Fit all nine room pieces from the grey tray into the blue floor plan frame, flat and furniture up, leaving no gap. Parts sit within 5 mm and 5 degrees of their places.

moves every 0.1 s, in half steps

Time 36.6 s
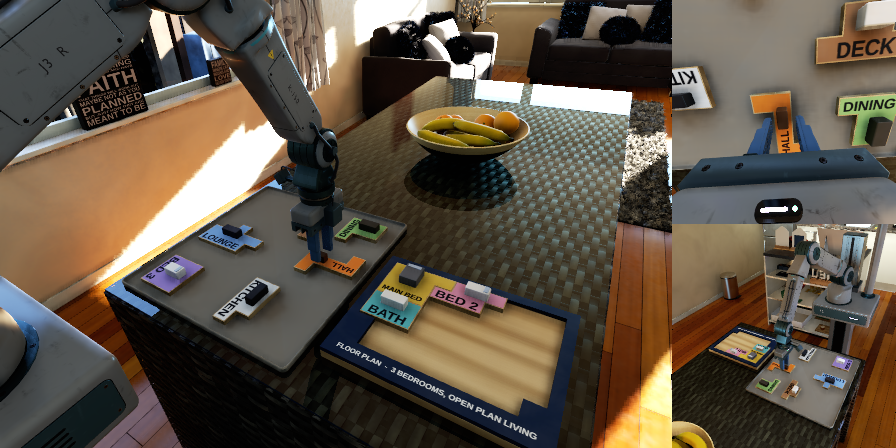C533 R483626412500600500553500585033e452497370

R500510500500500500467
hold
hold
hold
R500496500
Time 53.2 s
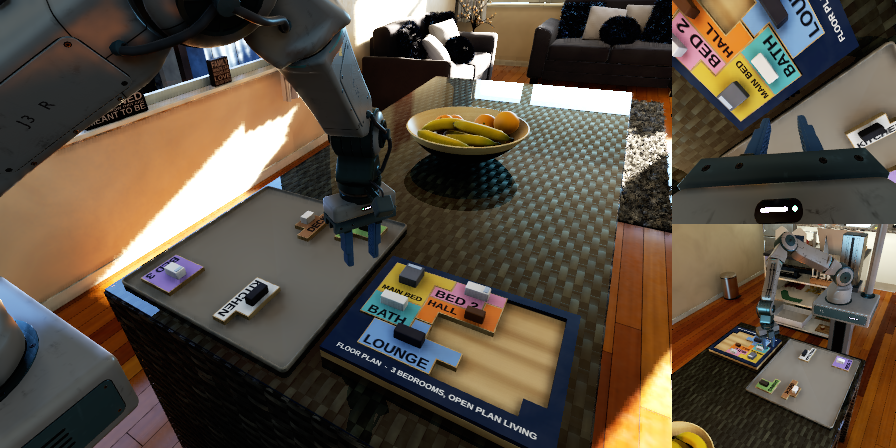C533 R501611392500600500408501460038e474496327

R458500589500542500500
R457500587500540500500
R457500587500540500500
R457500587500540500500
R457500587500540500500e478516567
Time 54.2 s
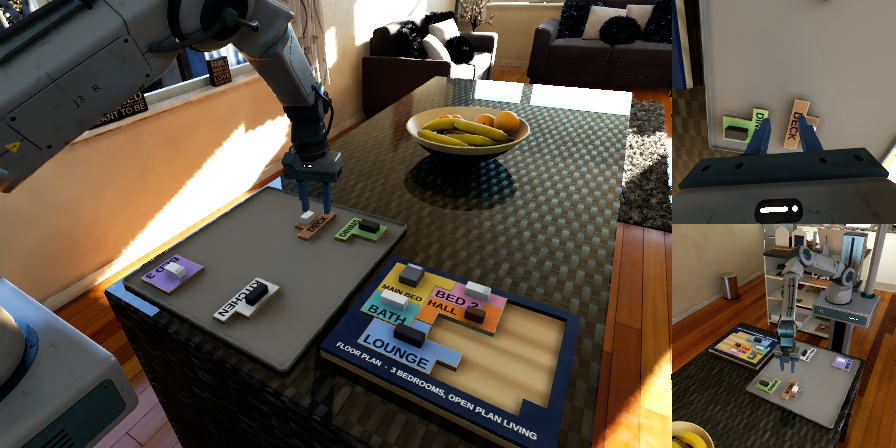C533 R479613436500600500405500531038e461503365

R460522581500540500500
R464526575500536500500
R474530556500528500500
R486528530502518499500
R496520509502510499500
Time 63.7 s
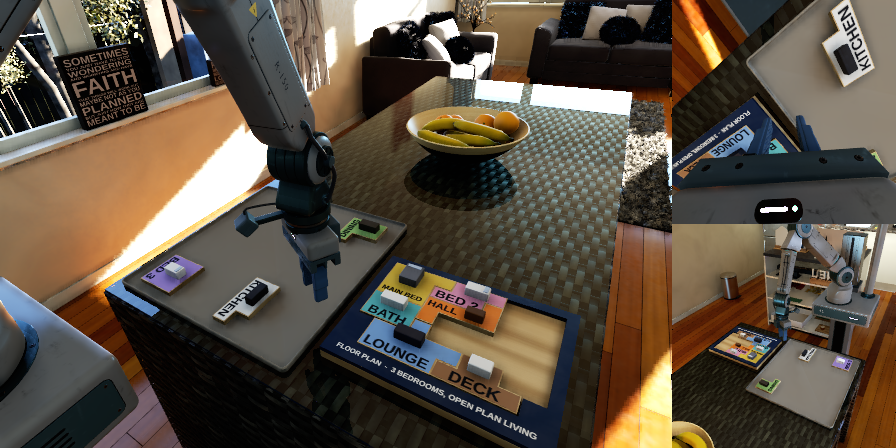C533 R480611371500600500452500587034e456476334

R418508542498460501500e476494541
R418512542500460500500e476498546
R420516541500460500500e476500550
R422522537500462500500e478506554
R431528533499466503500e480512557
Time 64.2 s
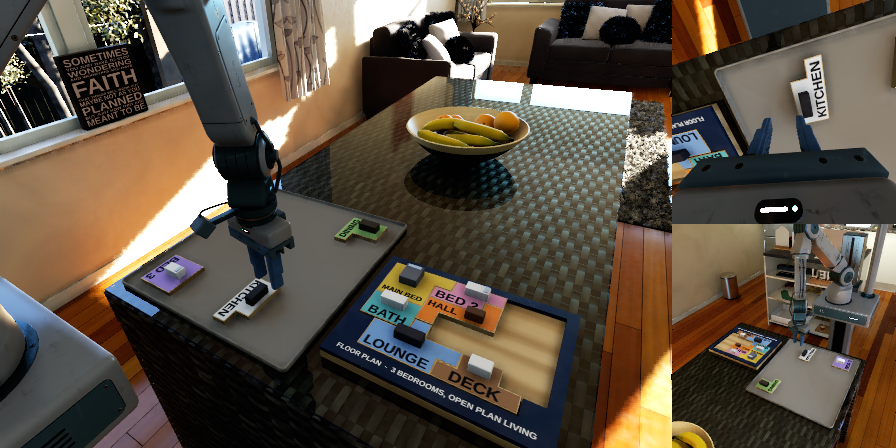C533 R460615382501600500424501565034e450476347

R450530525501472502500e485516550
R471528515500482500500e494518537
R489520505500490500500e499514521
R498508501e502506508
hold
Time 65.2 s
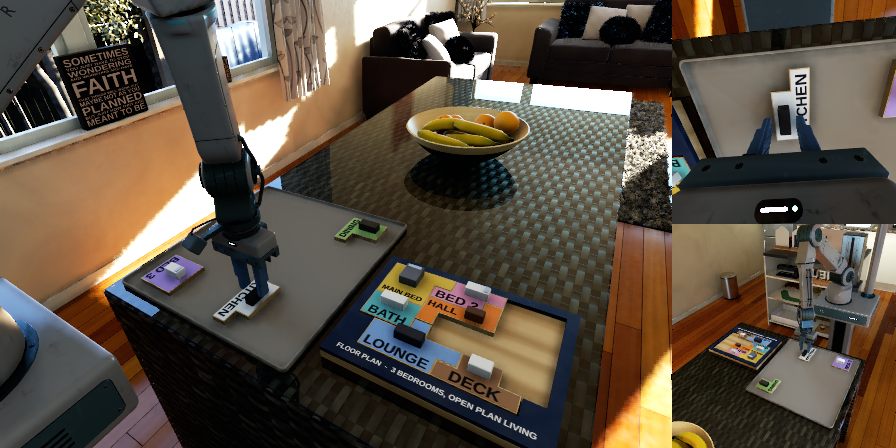C533 R452624385500600500416500554034e449481357

R498532501
R500522500502500499500
R500510500502500499466
hold
hold
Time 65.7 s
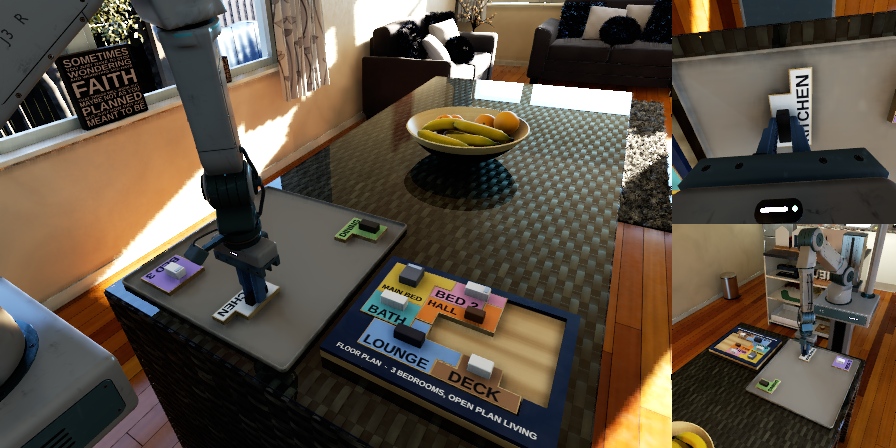C533 R452628385500600501416500554017e448484362

hold
R500496500
R500474500
R506452499500496500500
R533434490500480500500
R563430479500462500500
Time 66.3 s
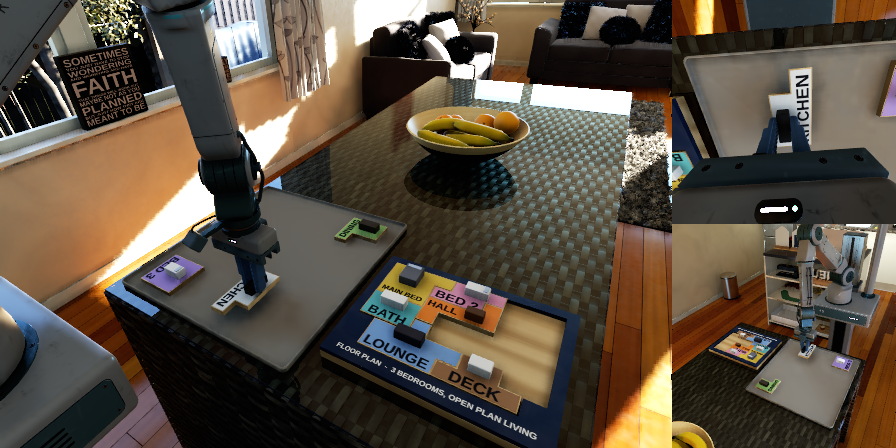C533 R454620385501600500413500549017e449479353

R595444470500450500500
R611464466501444502500
R619482464499442503500
R622488462500440500500e560540407
R622494462501440497500
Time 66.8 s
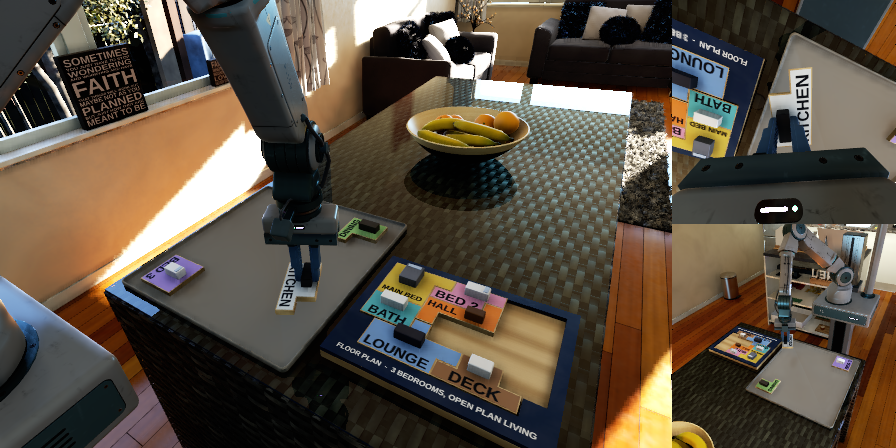C533 R482610376499600500400499503017e464482326

R620498463502440499500
R620500463500440500500
R620500463500440500500
R620500463499442498500e539566449
R621502465501442497500
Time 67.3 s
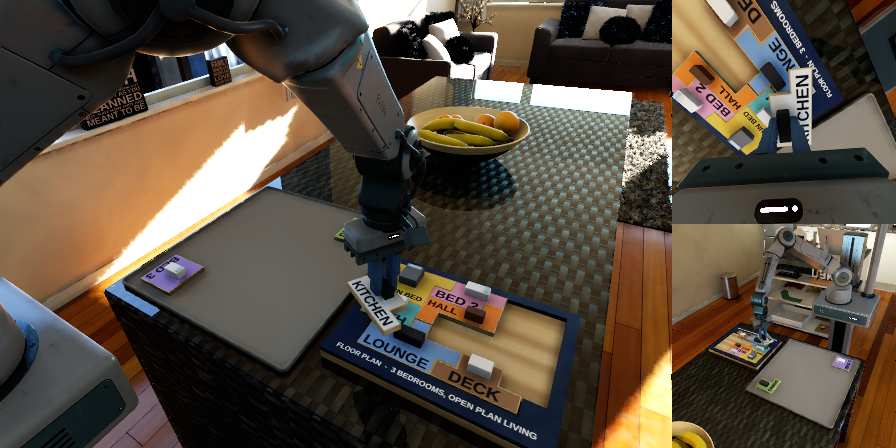C533 R513610367499600500412499453017e475497309

R621506465501440497500
R617512465502440499500
R601528469500448500500
R579542475499458498500
R546544488499474498500
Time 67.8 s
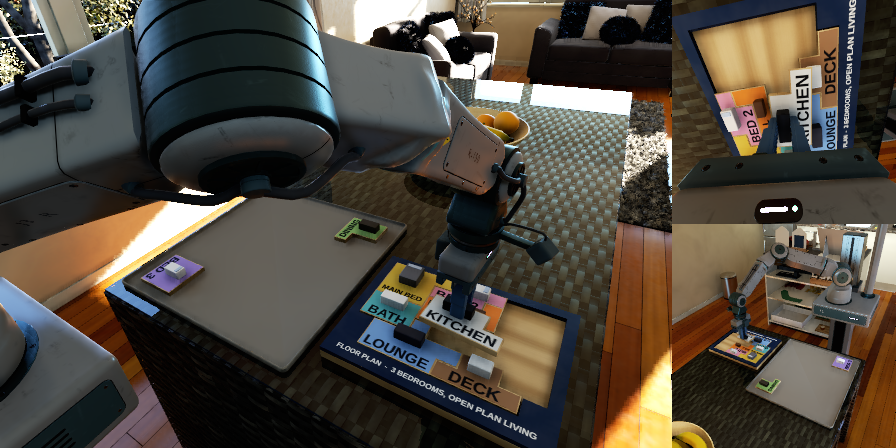C533 R540615358499600500442500419017e483516305

R517536498
R501520502
hold
hold
hold
hold
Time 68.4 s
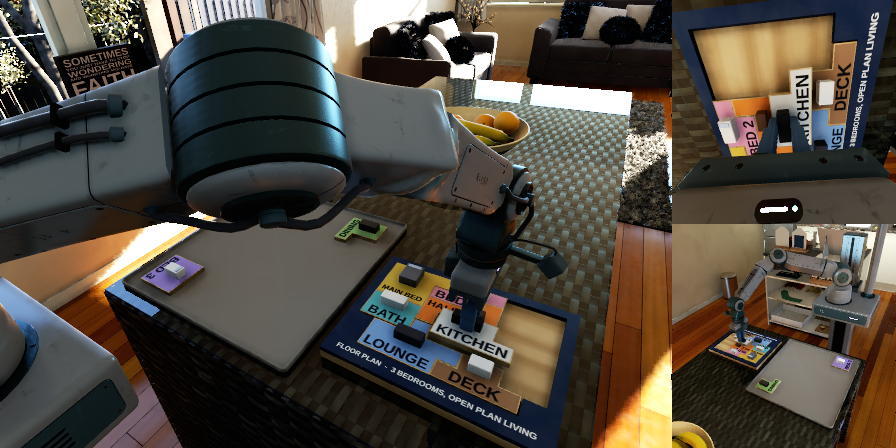C533 R542620358500600500446500416017e485520306

R496502502502498499500
R493504504
R495506503
hold
R500506500
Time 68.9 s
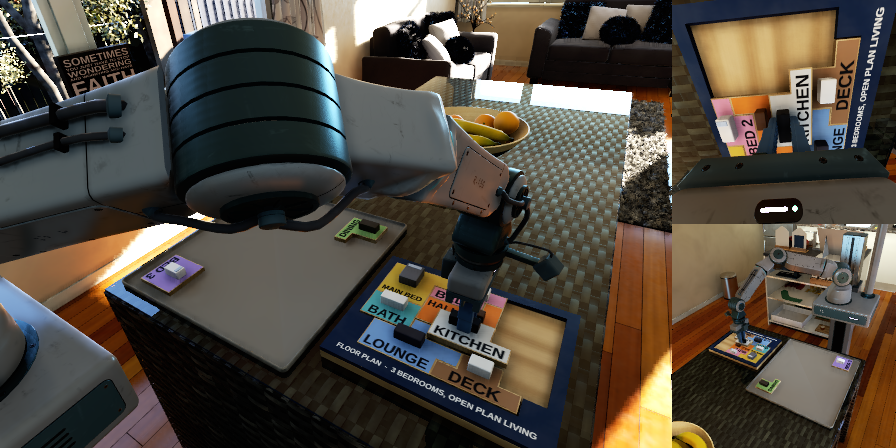C533 R541621358500600501447501415017e485520306

R500508500
R498512501
R496510502
R494508501
R493506499
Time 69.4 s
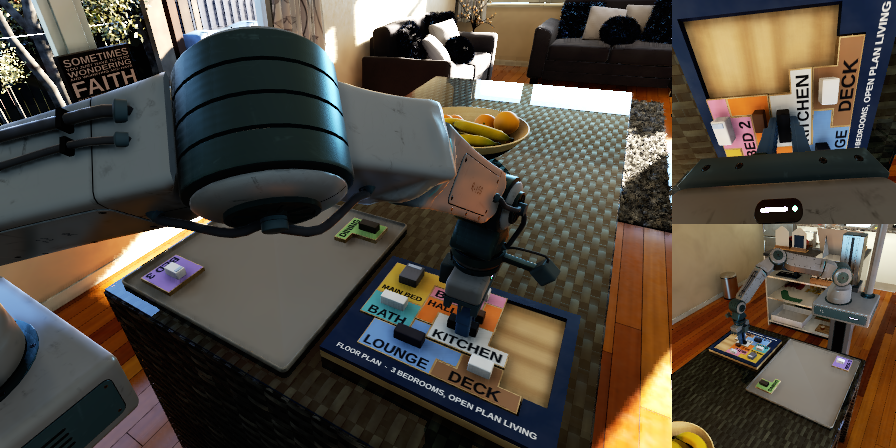C533 R541624358501600501447501415017e485521306

R496504500
R498504501
R498504501
hold
hold
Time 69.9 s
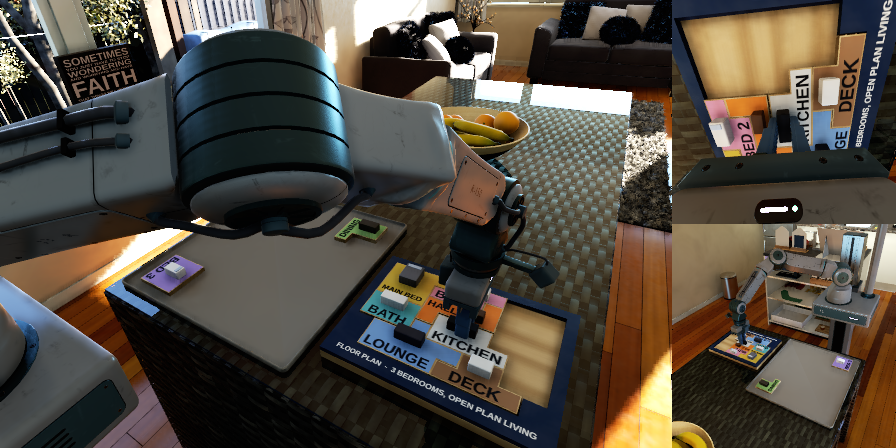C533 R541624358500600501447501415017e485521306

R498502501500500500510
hold
hold
hold
R500496500
R500476500e498492492
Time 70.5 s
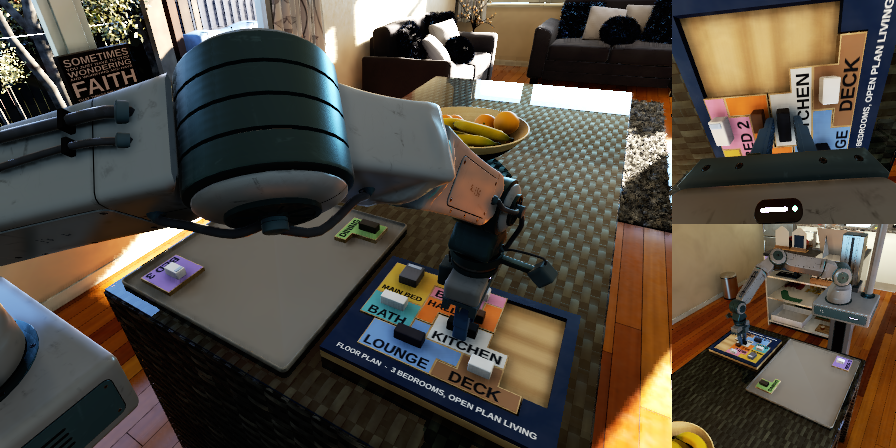C533 R540624359500600501447501415027e485521306

R494454501500504500512
R467442510499526498500
R434446525498550496500
R410462535498564496500
R399478536498568496500
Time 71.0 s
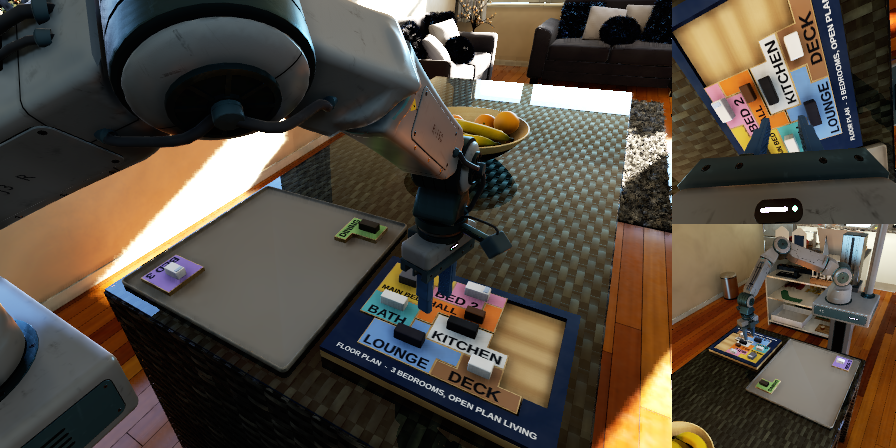C533 R527613364503600499421502439039e480506307

R397490535498568496500e466430540
R396494537500568496500
R396496537500570496500
R396498537500570496500
R394500538500570496500
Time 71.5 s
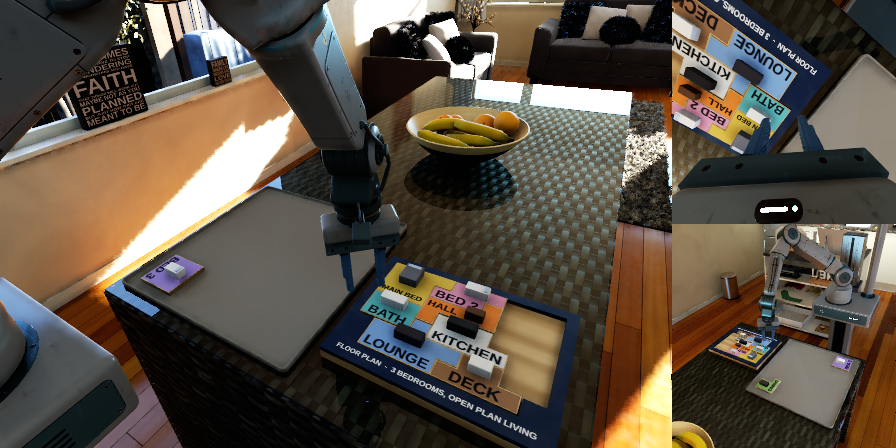C533 R500611373506600497400506494039e470489321

R396500537502568495500e452454574
R396498537502568495500
R397500537504570494500
R396500537504570494500
R396500537504570494500
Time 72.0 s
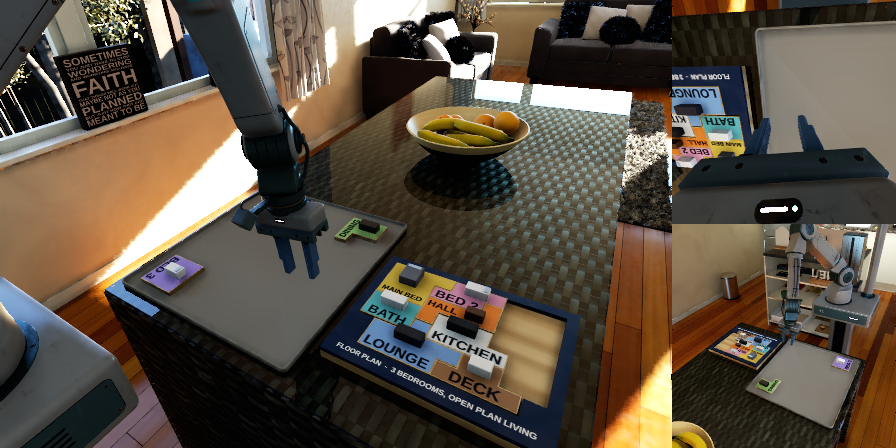C533 R473611383509599495415511552039e455478341

R396500537504568494500
R396500537503568492500e424482575
R396498537504568491500
R396500537504568491500
R396500537505568493500
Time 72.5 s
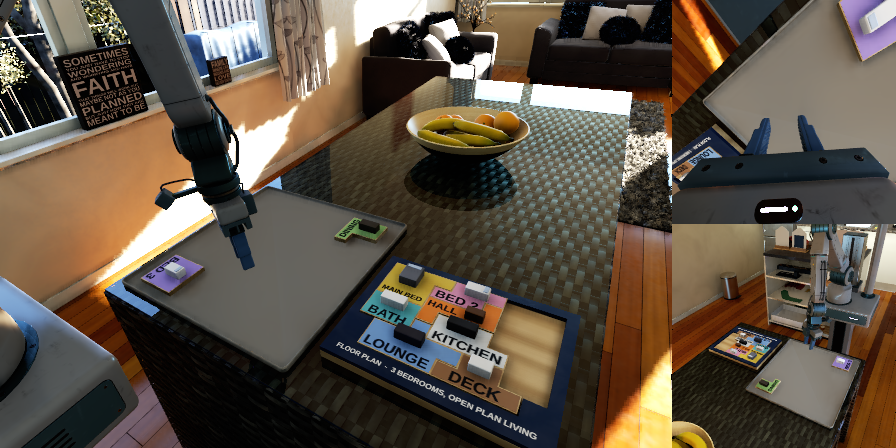C533 R447611392512599492460512591039e434473360

R397502539507568492500
R397502537507570492500
R396504537506568490500
R396510537506568490500e411510545
R397516537508566489500e412516543
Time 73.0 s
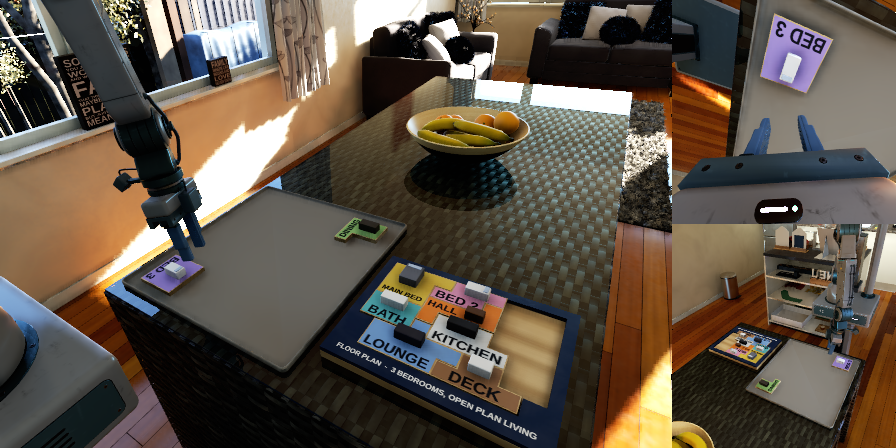C533 R420613402515598490520507598039e410473374

R409524533509562491500
R422528528507554492500
R451530518504538495500
R476526510503522496500
R494516501502510499500
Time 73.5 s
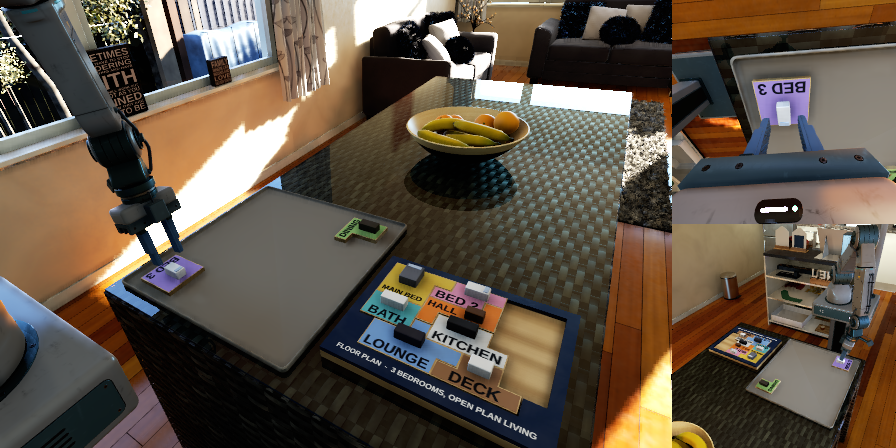C533 R406619407517598488553501585039e395479382

hold
hold
hold
R501512502502500499500
R503526501504500498500
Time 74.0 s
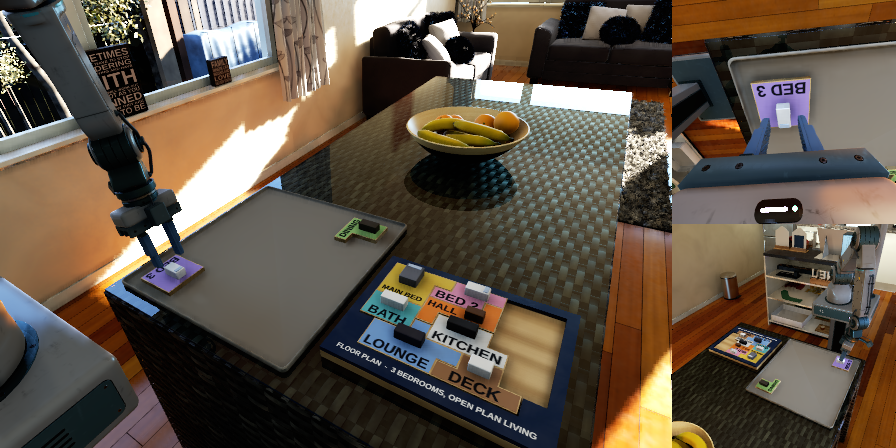C533 R406621407517598489554500584039e394480383

R503536501
R503534501
R500524500
hold
hold
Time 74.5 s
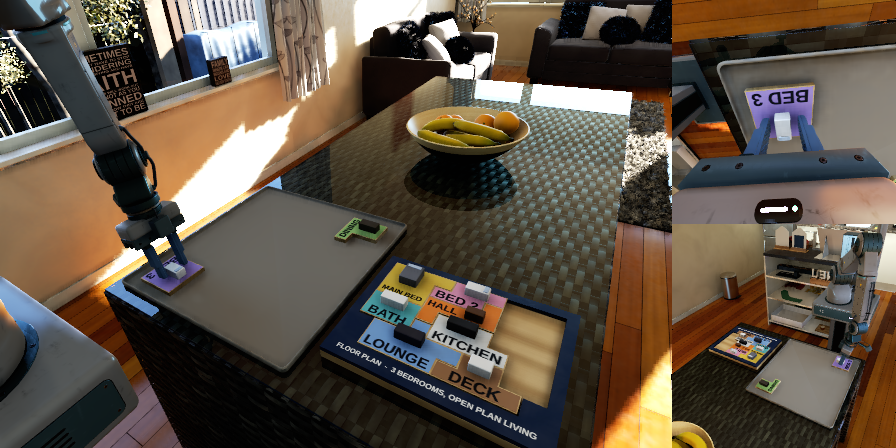C533 R406627407517598490553499585039e392485387

hold
R502500499500500500461
hold
hold
R500500500
R500488500
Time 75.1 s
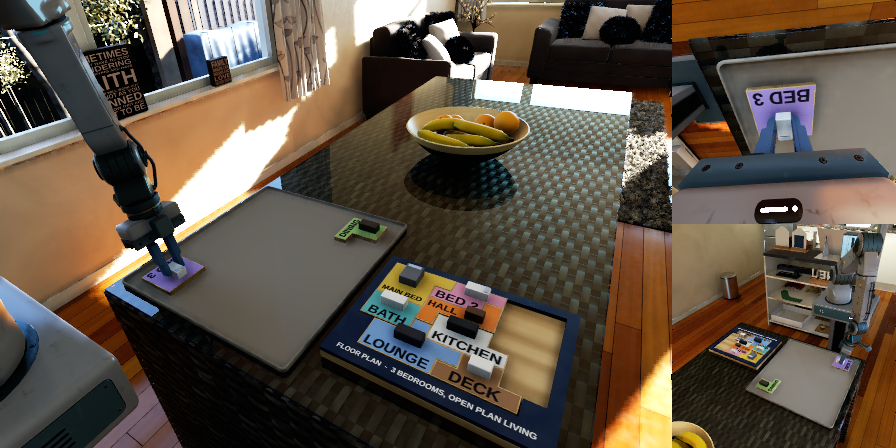C533 R407627407517598490553499585021e392485387

R500464500
R515442495500494500500
R541432488500484500500
R571438482500476500500
R595456474500474500500e567462455
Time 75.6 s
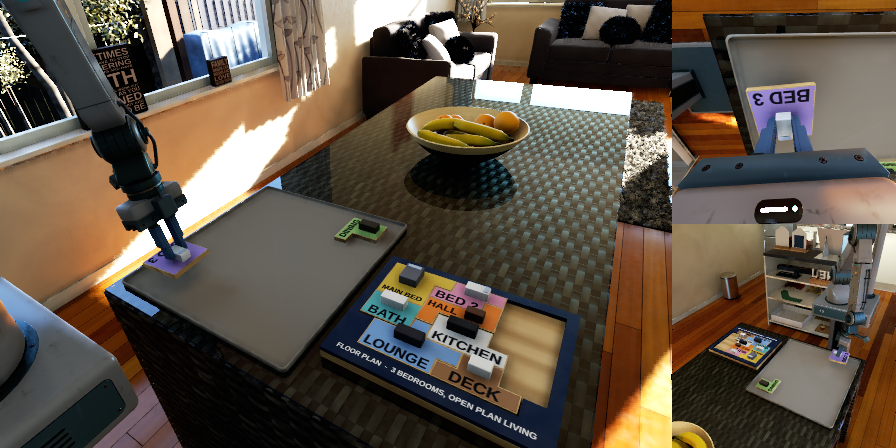C533 R414614405518598492545499589021e398475378

R608474470499472498500
R612486470500470500500
R612490468500468500500
R612494468500470500500
R612498468499470498500
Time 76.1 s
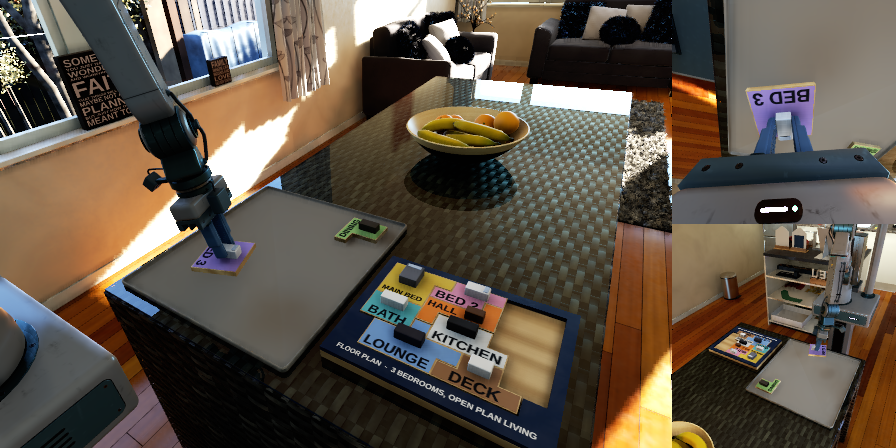C533 R442610397519598497520499598021e416471369

R612500470499470498500
R612500470500470500500e586506454
R612498468500470500500e593508444
R612498468500470500500e590512439
R610498469500470500500
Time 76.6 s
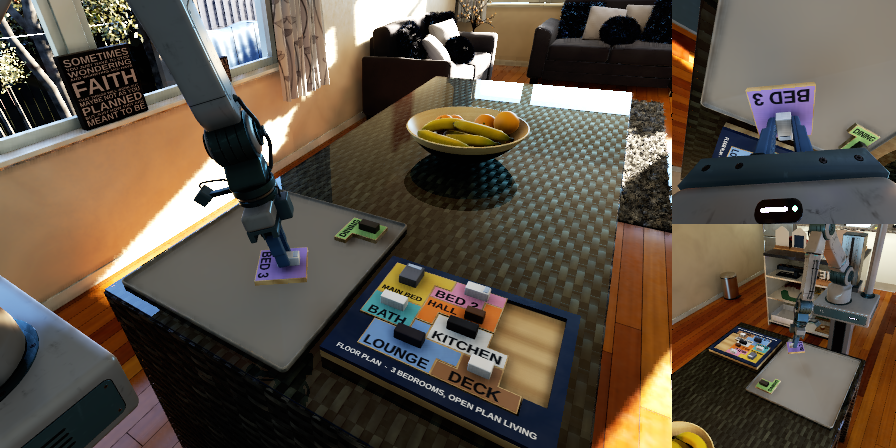C533 R471610389520598502493500600021e437473357

R612500470500470500500
R613500467500470500500
R612500468502470499500
R610500469502468499500
R611500471500468500500
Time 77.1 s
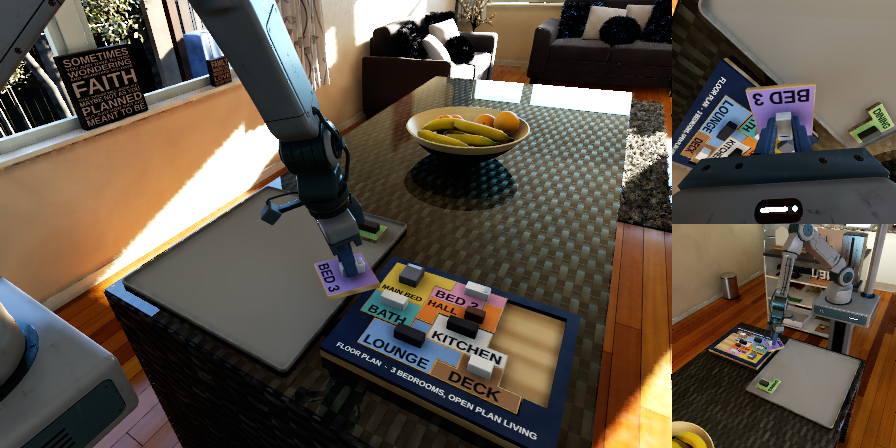C533 R499610381519598507467499594021e458479338

R612498470500470500500e571550410
R612498468500470500500e565556411
R612500468500468500500
R610500469500468500500
R611500471502470499500
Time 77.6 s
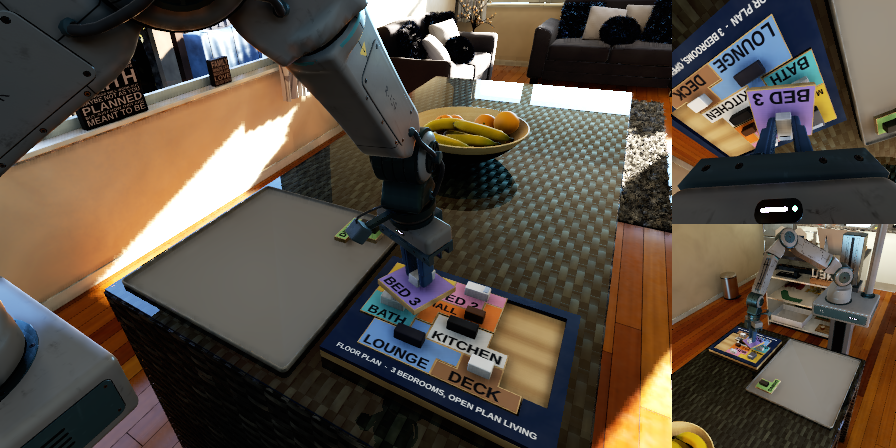C533 R528610373516598511443500582021e474494317

R610500469502470499500
R610500469499468498500
R611504471499468498500e537594476
R611508471501470497500
R602520471502472499500
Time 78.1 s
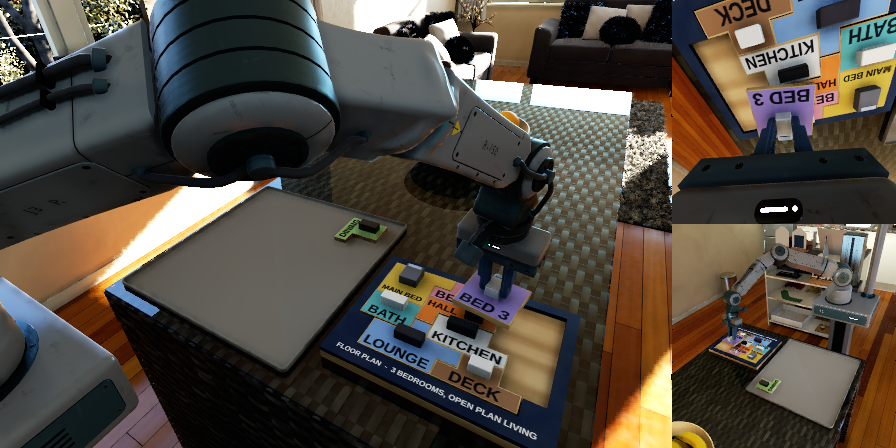C533 R556611365512598515423499564021e484517309

R585532477501474497500
R555542485499482498500
R526538494
R506526499499498498500
hold
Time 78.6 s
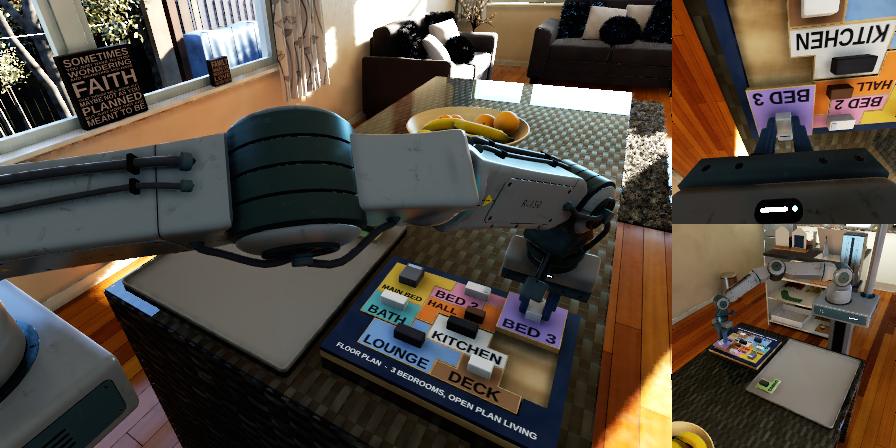C533 R568620361510598517415500553021e487534314

hold
hold
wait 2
R502502499
R504504498
R502508499
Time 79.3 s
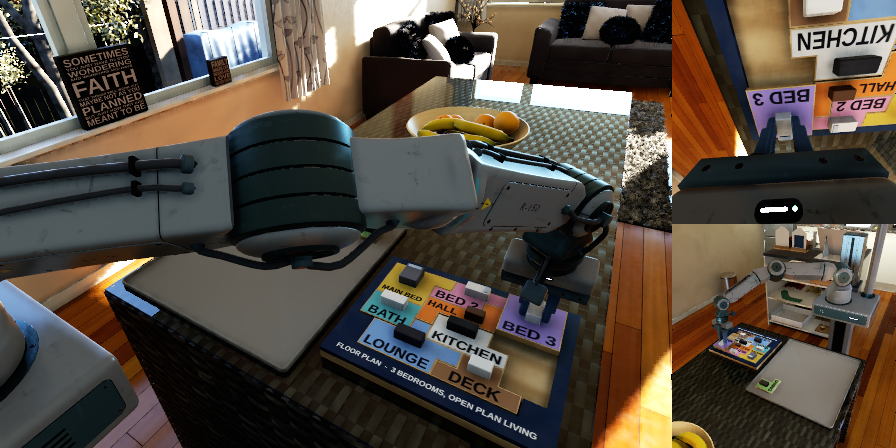C533 R568620361510598517415500553021e487535314

R500510500
R500510500
R501510502
R502508504
R502506504
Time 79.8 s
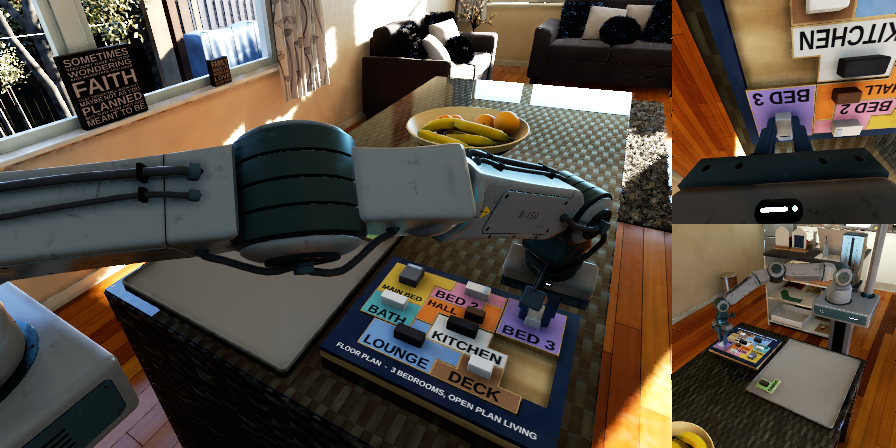C533 R569623361510598517415500553021e487537315

R503504501
R501504502
hold
hold
hold
R501500502500500500511
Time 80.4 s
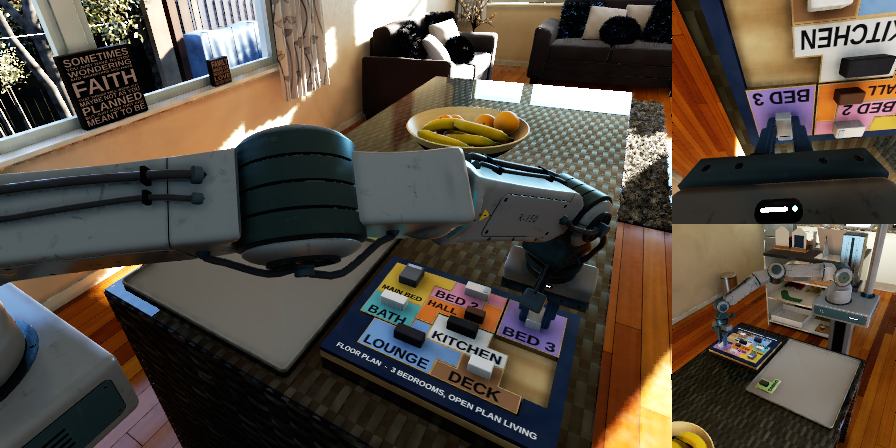C533 R569624361511598517416500554021e487538316

hold
hold
R499500498
R499488498
R499466498
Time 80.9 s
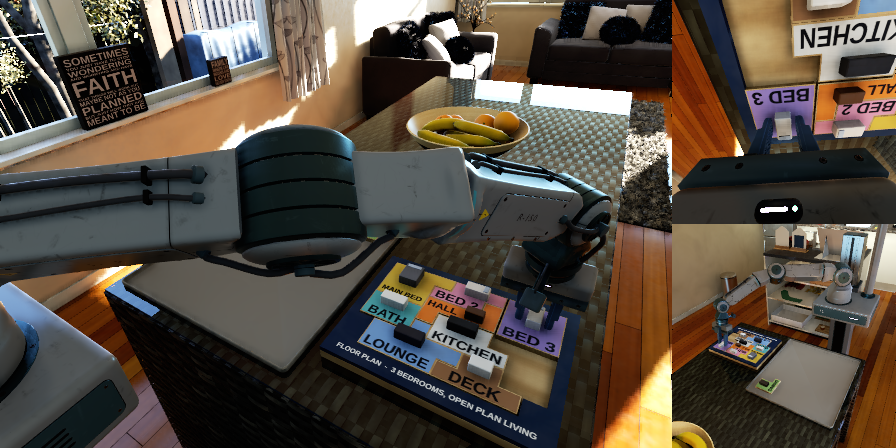C533 R569623361510598517415500553032e487537316

R488448513500492500506
R471448535499476498500
R456460558498464496500
R449474567495460496500e495466507
R444484571495460496500
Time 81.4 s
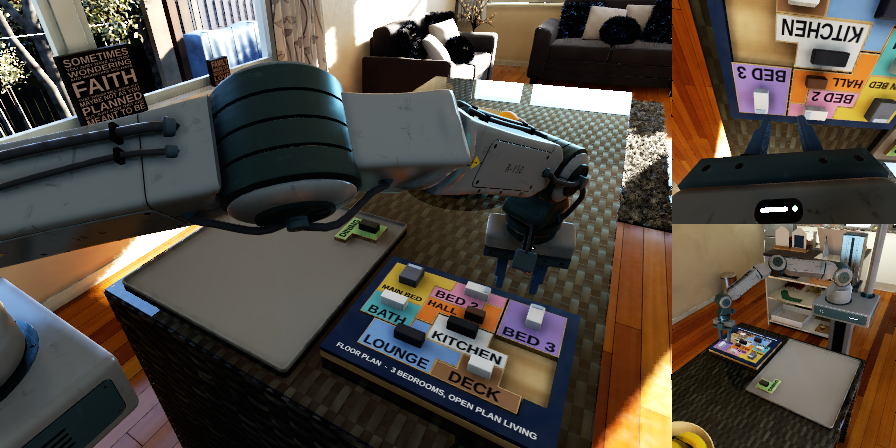C533 R561613371509598517406503534038e486527316

R442490572496460497500
R442494575496460497500
R441498573496460497500
R442500572495460498500
R444498571495460498500
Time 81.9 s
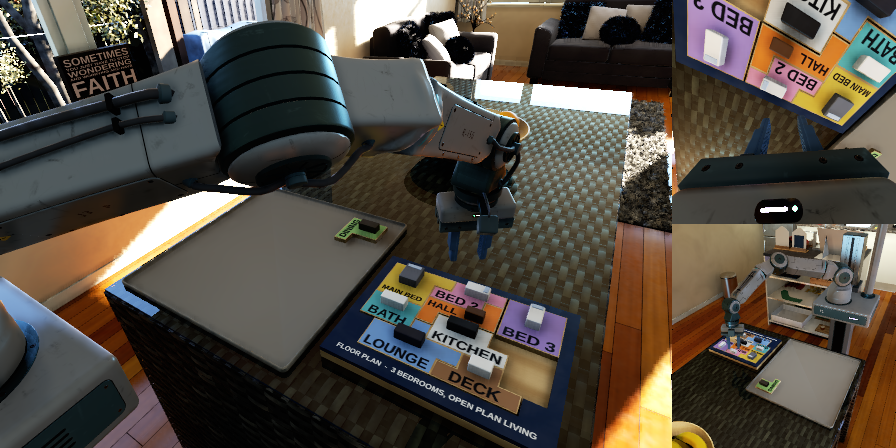C533 R546611390506599516400506499038e485522323

R443500574495460498500
R442500572495460498500e493502539
R441500570495460498500e492502542
R441500570495460498500e493506548
R444500571494460496500e489504553
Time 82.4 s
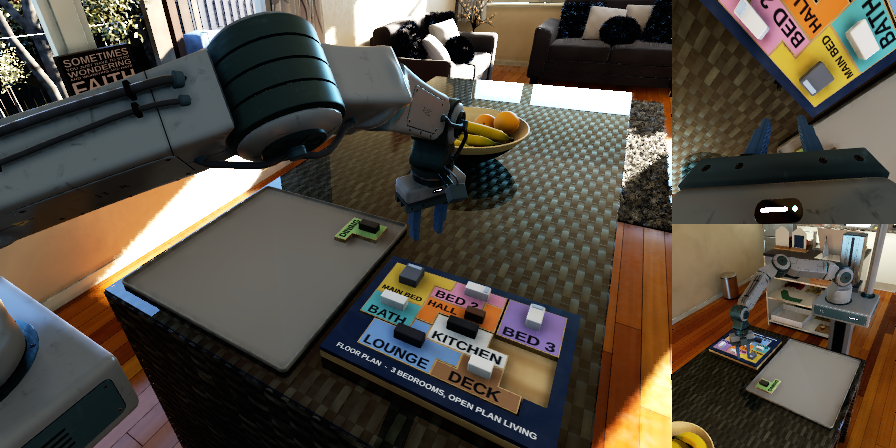C533 R532611408502599512407507464038e483522334

R444502571492462497500e486510556
R444504571493462499500
R442506572493460499500
R444510571493460499500
R443512569491460500500
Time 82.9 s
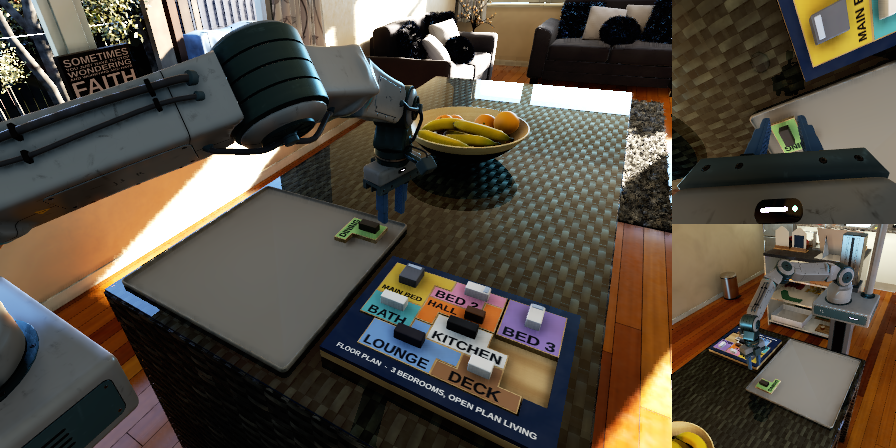C533 R517612426501600506425505434038e478525349

R446518566491462500500
R452524560493466499500
R465528545495472498500
R480526523496482500500
R493520508498492501500
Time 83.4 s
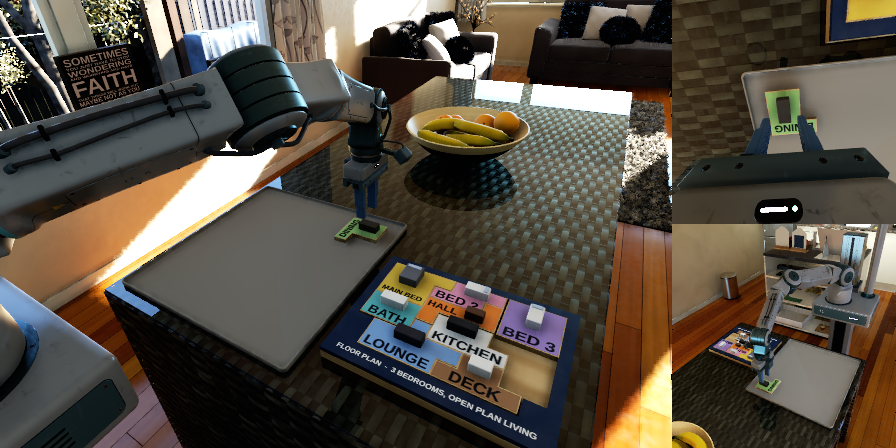C533 R507618439500600500446500416038e472532364

R498510501500498500500
hold
R500498500
hold
hold
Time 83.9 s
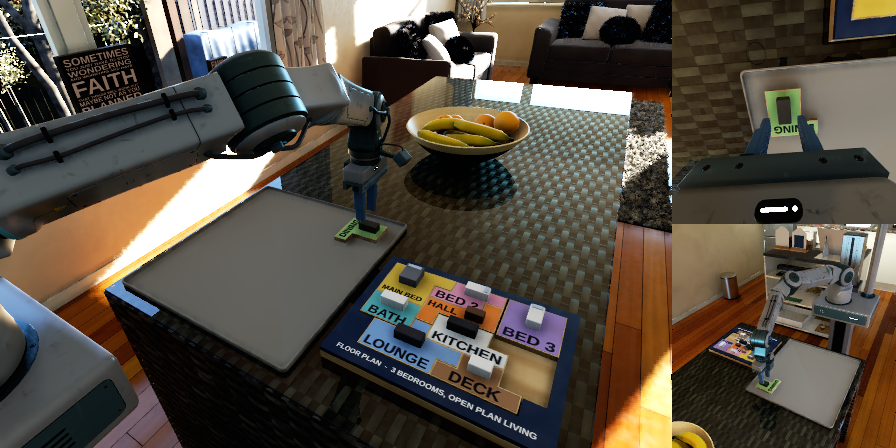C533 R507620439500600500446500416038e471533364

R499514498
R499528498
R499540498e502528499
R500538500502500499500
R500526500
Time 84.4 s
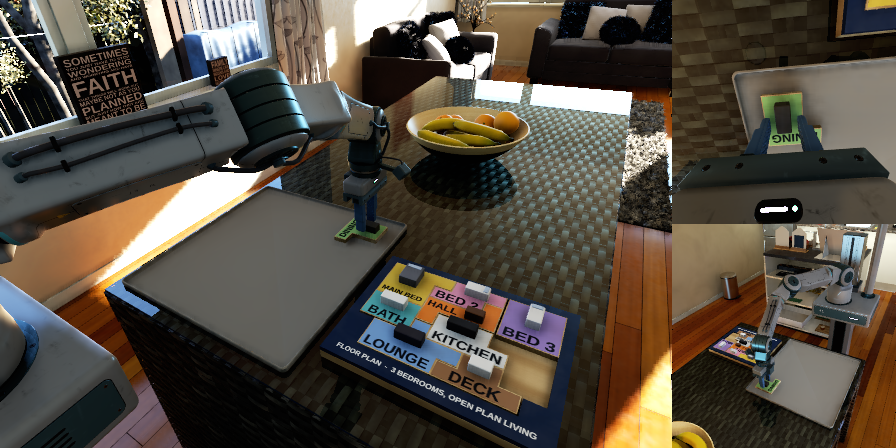C533 R507627439500600500446500416038e472538364

R500510500
hold
R499500498500500500462
R500500500
hold
hold
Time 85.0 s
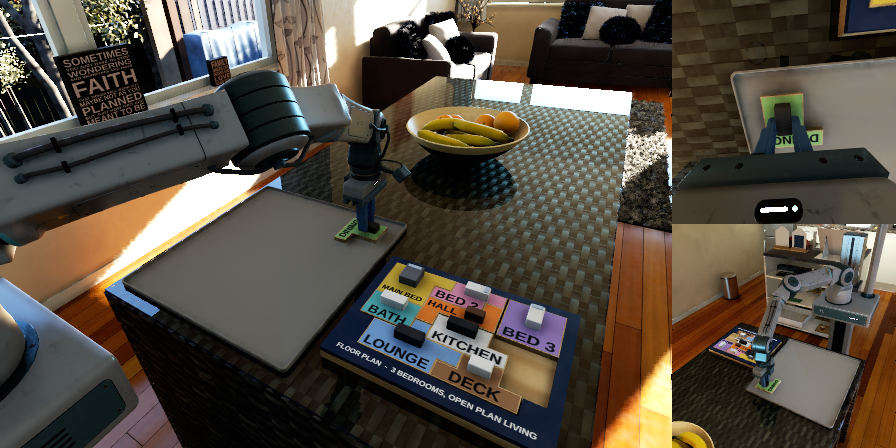C533 R507628439500600500446501416021e472538364

R500496500
R500478500
R503456496500502500500
R511436481500512500500
R521432458500522500500
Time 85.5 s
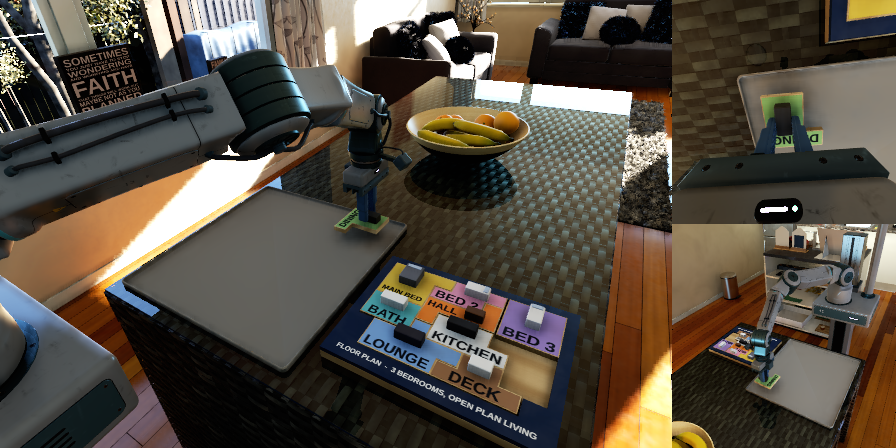C533 R508619437501600500442501418021e473533362

R534444435500532500500
R540464419499536503500e527460430
R543480413499538503500
R547486411500538500500
R544488410500540500500
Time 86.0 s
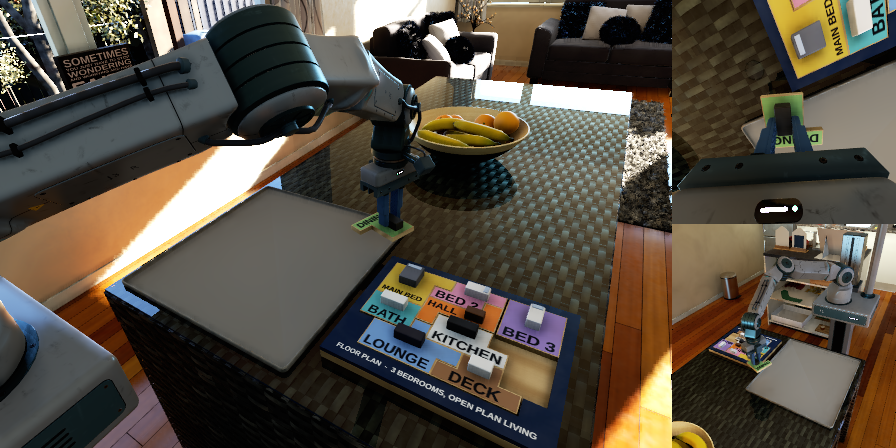C533 R518611416500600501419501441021e479521345

R544492410500540500500
R546496409498538501500e512482436
R547498411498538501500e512490440
R546500409500538500500
R546500409500540500500
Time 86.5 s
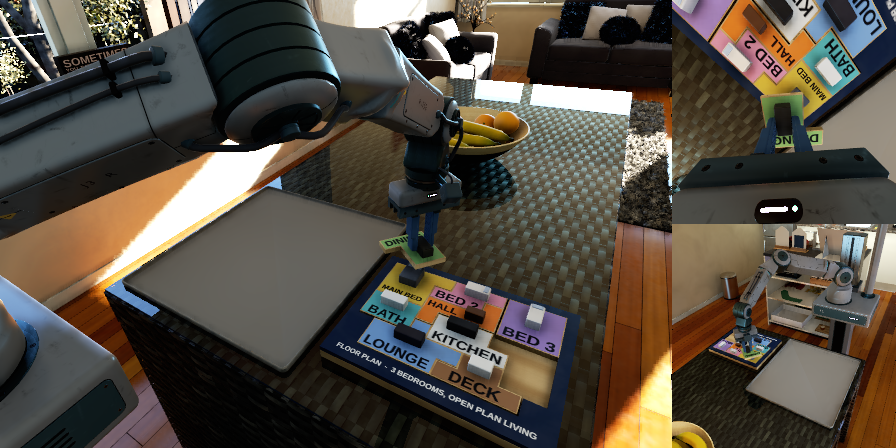C533 R530610393500600501404500472021e482516329

R546498409500538500500
R545500412500538500500
R545500412499538498500
R546500409499538498500e503500449
R546498409498538501500
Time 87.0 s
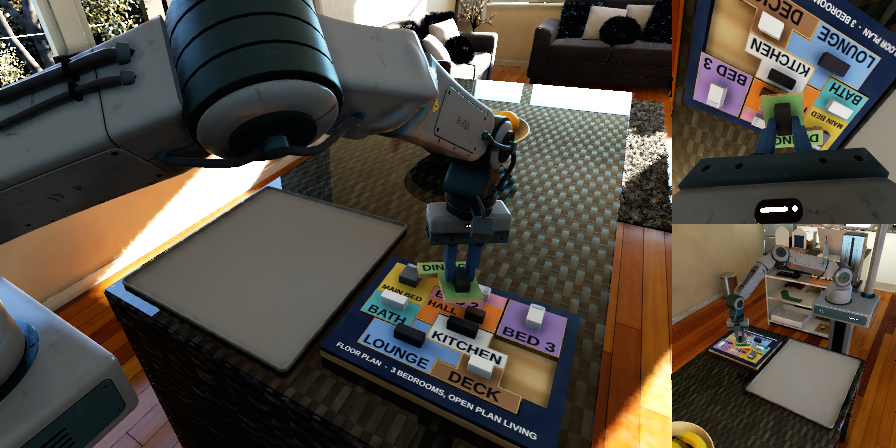C533 R542610370501600500400501506021e483514317

R546500409500540500500
R545500412500540500500
R545502412500538500500
R546508409500538500500
R544516415500538500500
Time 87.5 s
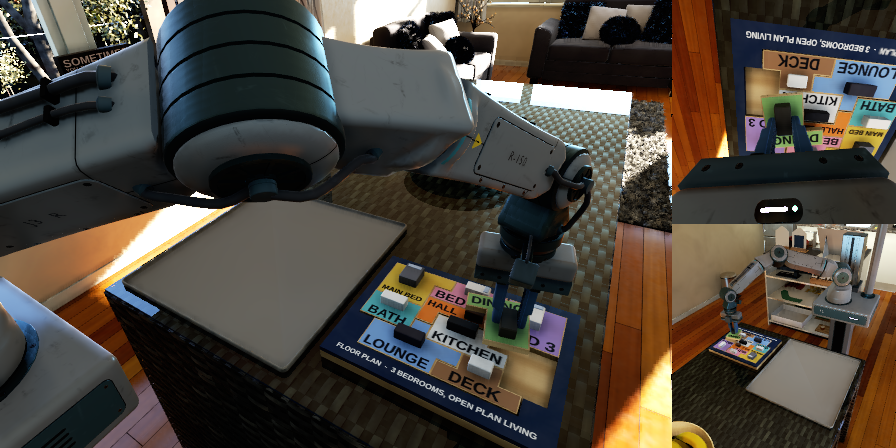C533 R553611347500600500408500540021e484516307

R535530428500532500500
R526540449500526500500
R514542470499516498500e508534489
R506532490499506498500
R500518500
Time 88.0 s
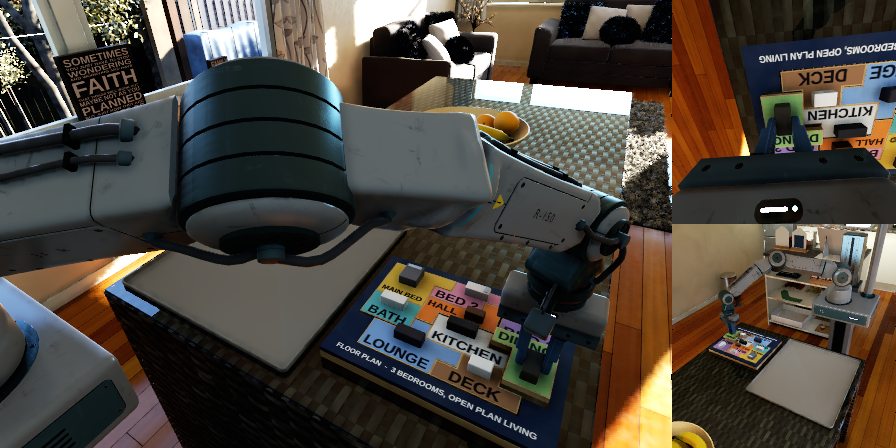C533 R558620338501600500416500554021e485524303

hold
hold
hold
R500502500
R501504502
R501508502
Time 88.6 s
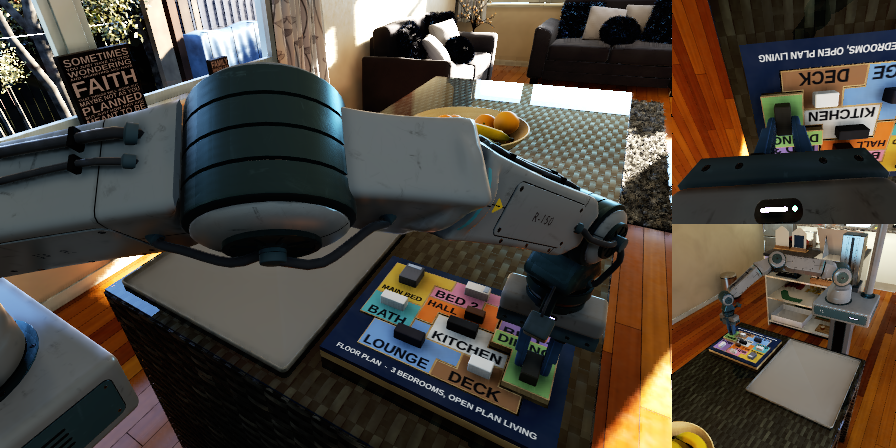C533 R558621338501600500415501553021e486525304

R500510500
R500512500
R500510500
hold
hold
